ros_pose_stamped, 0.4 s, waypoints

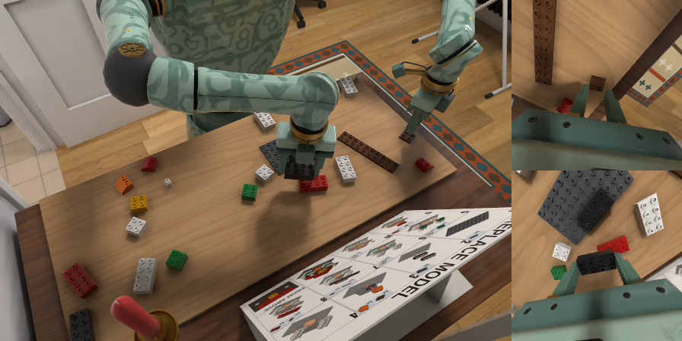R 545 -78 861, 0 -1 -100, 56 83 -1, 62. L 559 250 842, 1 0 -100, -36 93 -1, 29. Base. Camera 872 -371 1470, -50 28 -82, 49 87 0
right_pose: {position: {x: 0.5447, y: -0.0782, z: 0.8605}, orientation: {x: -0.292, y: -0.956, z: 0.004, w: 0.001}}
right_gripper: {position: 0.0624}
left_pose: {position: {x: 0.5594, y: 0.2498, z: 0.8423}, orientation: {x: -0.183, y: 0.983, z: -0.002, w: 0.002}}
left_gripper: {position: 0.0292}
base: {forward: 0.0000, left: 0.0000, turn_left: 0.000}

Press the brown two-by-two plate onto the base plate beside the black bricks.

right_pose: {position: {x: 0.5139, y: -0.0476, z: 0.8693}, orientation: {x: -0.146, y: -0.989, z: 0.000, w: 0.000}}
right_gripper: {position: 0.0524}
left_pose: {position: {x: 0.5595, y: 0.2496, z: 0.8423}, orientation: {x: -0.183, y: 0.983, z: -0.002, w: 0.002}}
base: {forward: 0.0000, left: 0.0001, turn_left: 0.000}
